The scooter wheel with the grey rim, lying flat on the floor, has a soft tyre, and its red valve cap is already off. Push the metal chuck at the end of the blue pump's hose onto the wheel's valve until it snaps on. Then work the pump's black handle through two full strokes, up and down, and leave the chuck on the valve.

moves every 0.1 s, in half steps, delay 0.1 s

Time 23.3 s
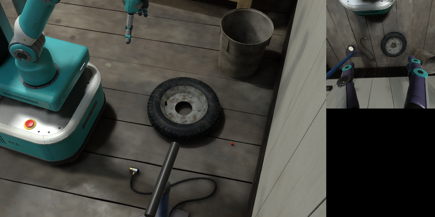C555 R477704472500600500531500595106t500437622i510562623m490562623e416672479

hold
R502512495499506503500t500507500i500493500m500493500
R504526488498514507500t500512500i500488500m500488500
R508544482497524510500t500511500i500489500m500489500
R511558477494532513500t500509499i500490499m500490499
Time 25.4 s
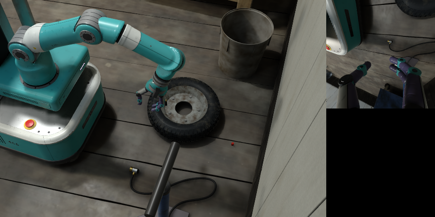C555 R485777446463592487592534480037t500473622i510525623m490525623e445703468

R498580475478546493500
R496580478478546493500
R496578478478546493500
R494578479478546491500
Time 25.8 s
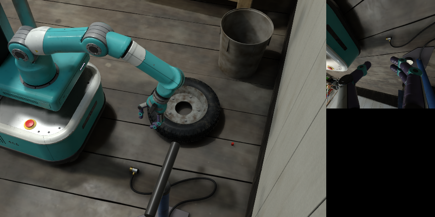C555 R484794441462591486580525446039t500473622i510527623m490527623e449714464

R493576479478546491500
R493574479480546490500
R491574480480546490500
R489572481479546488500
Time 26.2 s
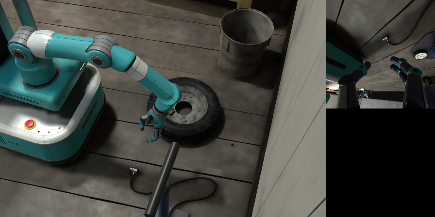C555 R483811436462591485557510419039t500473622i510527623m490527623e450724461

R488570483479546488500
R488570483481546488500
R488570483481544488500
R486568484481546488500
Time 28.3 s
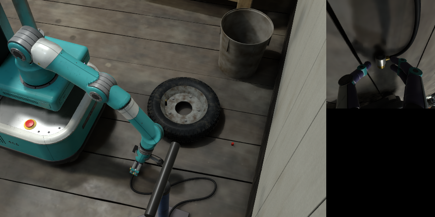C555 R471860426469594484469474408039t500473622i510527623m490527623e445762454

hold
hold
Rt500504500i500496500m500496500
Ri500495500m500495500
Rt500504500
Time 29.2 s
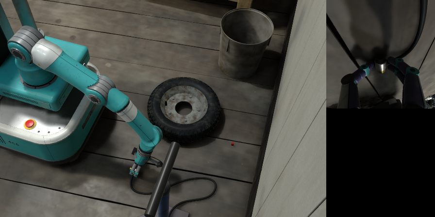C555 R470863425470594484470474408027t500479622i510520623m490520623e443765455

Rt500504500i500495500m500495500
Rt500499500i500501500m500495500
Rt500505499i500496499m500496499
Rt500515494i500488496m500489496
Rt500524488i500481492m500483492
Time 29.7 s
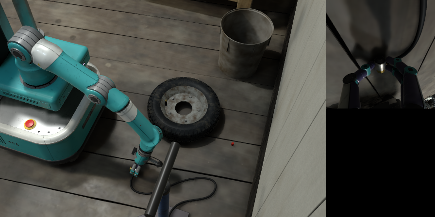C555 R470863425470594484470474408020t500482622i510517623m490516623e444765454

Rt500525487i500480491m500481491
Ri500479491m500480491
Rt500524488
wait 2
R501482502501498502500
R502462506501496504500
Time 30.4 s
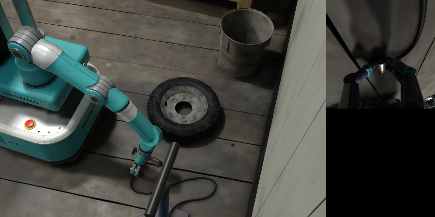C555 R470862425469594484470474408017t500484621i510516623m490515623e444763454

R506440517502484499500
R510428528502472495500
R515422541502464489500
R516428552503460484500
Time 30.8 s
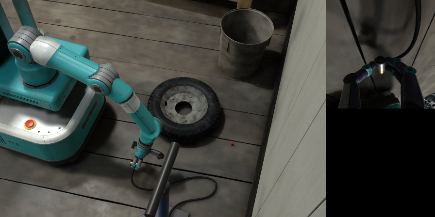C555 R472851429472594481480475405017t500484621i510516623m490515623e449747455

R519436559507460478500
R520444563510462473500
R524452566513464470500
R524458568515468469500
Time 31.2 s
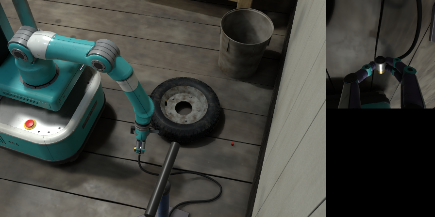C555 R476838441494598480505480402017t500484621i510516623m490515623e450724461

R525462570516470469500
R524466574520470467500
R525472576522470467500
R525478576520472465500
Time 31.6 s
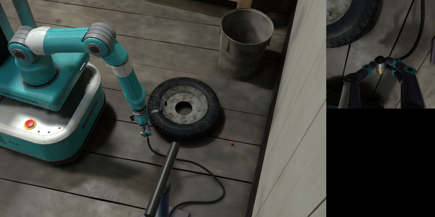C555 R482829456519598493523488403017t500484621i510516623m490515623e448712466

R526484573521474465500
R528486573524476466500
R528492573527476467500
R527496571528476467500
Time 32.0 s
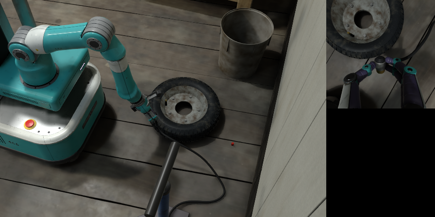C555 R488825472542590513539495408017t500484621i510516623m490515623e448710468

R525502565530478466500
R526506561530478466500
R524510555530480466500
R522514550530480466500
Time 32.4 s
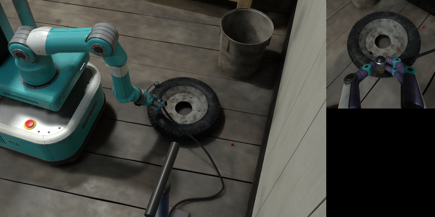C555 R494824487557573538553503415017t500484621i510516623m490515623e451718468

R519518542530480464500
R517522536530480464500
R513526531524482466500
R511530526518484468500
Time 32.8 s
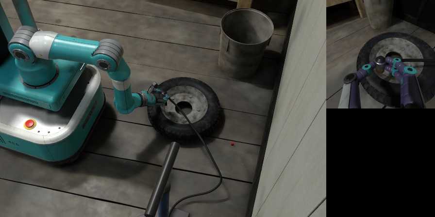C555 R498827498565548560565506424017t500484621i510516623m490514623e453734466

R508532516513488472500
R503532509508492480500
R501520504502496489500
R501508502
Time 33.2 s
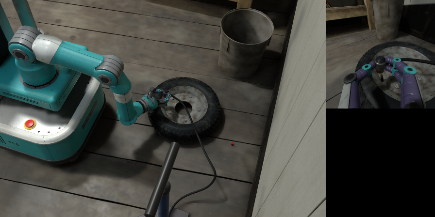C555 R499833502566529570573501431017t500484621i510516623m490514623e451751465

hold
hold
R500506500495500493500
R500512500492500488500
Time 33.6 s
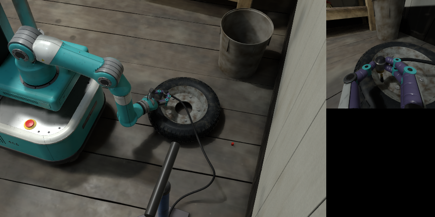C555 R499834502566527570573499431017t500484621i510516623m490514623e451754465

R500514500490500484500
R498514501490498483500
R498514501490498484500
R498512501493500486500
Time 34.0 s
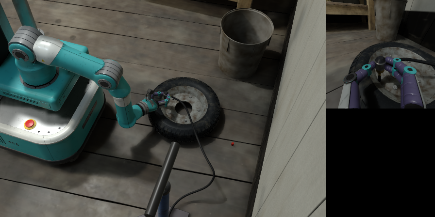C555 R499837502569525568572487432017t500484621i510516623m490514623e450758466

R500512500
R500512500
R500510500
R500510500
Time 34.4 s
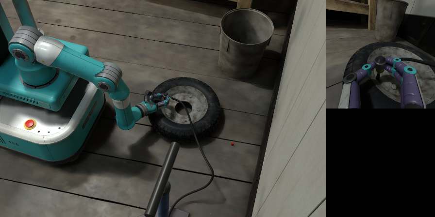C555 R499839502570522568571482432017t500484621i510516623m490514623e449761466

R500510500
R498514501
R498518501498500501500t500523489i500478490
R499520503
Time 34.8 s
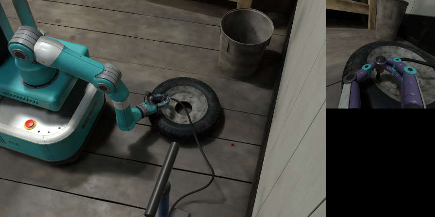C555 R499840502570522568571481432017t500484621i510517623m490514623e448763466

R501520502t500523488i500478491
R501520502
R499524503
R499524503
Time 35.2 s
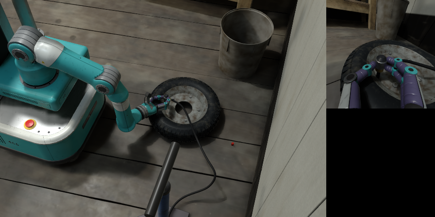C555 R499842502570522568571481433017t500485621i510518623m490514622e447765467

R501522502
hold
hold
hold
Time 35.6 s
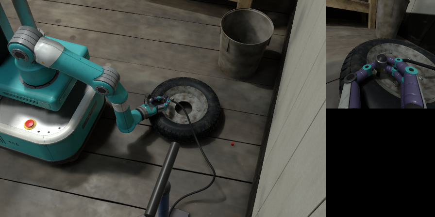C555 R499843502570522568571481433017t500485620i510519623m490514622e447767467

hold
hold
R501508502
R503500501
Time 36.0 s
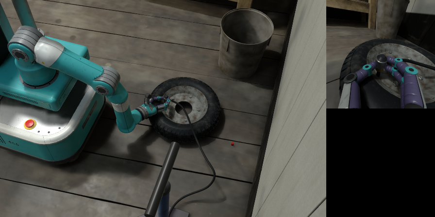C555 R499843502570522568571481433017t500485620i510519623m490514622e447767467

R503496501
R504494501
R504494501
hold
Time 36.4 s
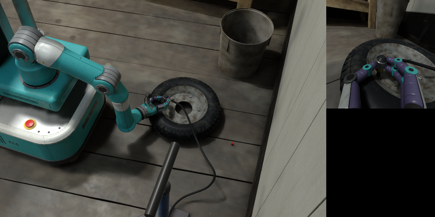C555 R499843502570523568571482432017t500485621i510518623m490514622e448765467

hold
R503498501
R503500501t500518492i500483494m500486495
R503502501t500506498i500494499m500495499
Rt500499500i500501500m500501500
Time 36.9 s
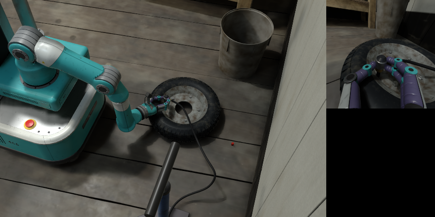C555 R499843502570523568571482432017t500485621i510518623m490514622e448765467

Rt500498500i500502500m500502500
R503500501t500497500i500503500m500503500
Rt500497500i500504500m500504500
Rt500492501i500506500m500511501
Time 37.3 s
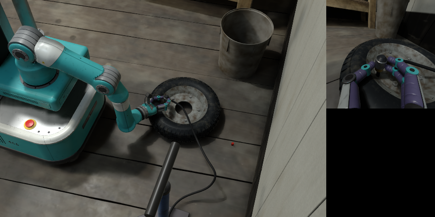C555 R500843502570523568571481433022t500482621i510521624m490515622e447765467

Ri500504500m500514501
Rm500515501
Rm500514501
R499498498t500496500i500503499m500515500
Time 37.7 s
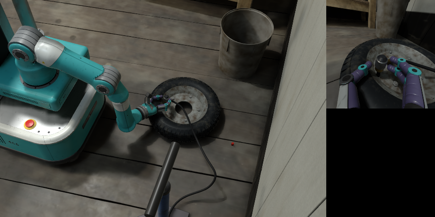C555 R500843502570523568571482433035t500475622i510526624m490522622e447765467

R487498488t500493500i500506499m500507500
R477490476501500502500m500501500
R472466463502504506500
R472444453501510510500
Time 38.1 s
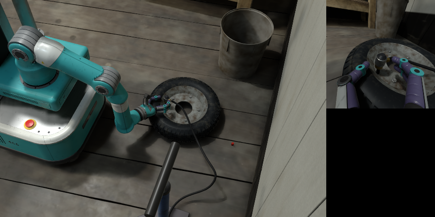C555 R497842500570523568571482432049t500469622i510530623m490534623e447764464

R475426437494516508500m500498500
R480418420489520504500
R483420406482522498500
R487424398478524493500
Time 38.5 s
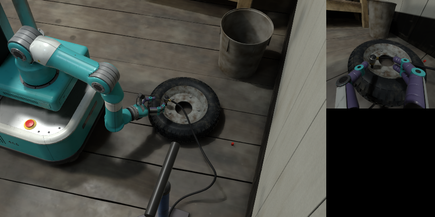C555 R492828486576529558564483425050t500467622i510532623m490532623e448745453

R490430395475524490500
R490434393475524490500
R491438391473524489500
R490440389470524487500
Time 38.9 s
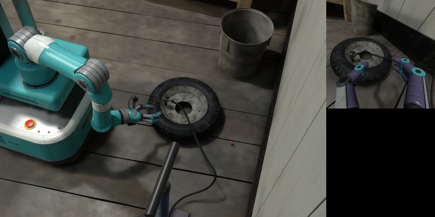C555 R490813464586533539549466420050t500467622i510532623m490532623e441728441

R490442389468522488500
R491444386467522486500
R491446386466522487500
R489448387464520487500
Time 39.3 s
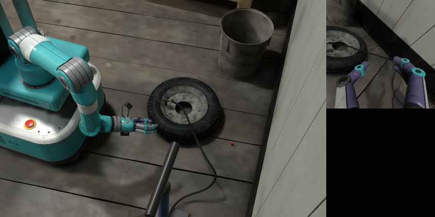C555 R488800440594530517532444424050t500467622i510532623m490532623e432717433

R490450389460520489500
R493454390458518490500
R493456392458518490500
R492458395459518491500
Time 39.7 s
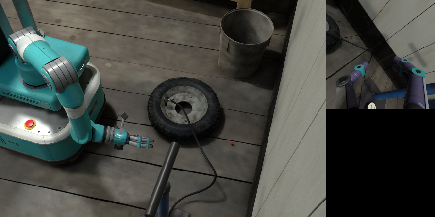C555 R486790415597524495516422440050t500467622i510532623m490532623e423711428

R494460400457516494500
R496464406457514494500
R501468413457514494500
R503472420458512496500
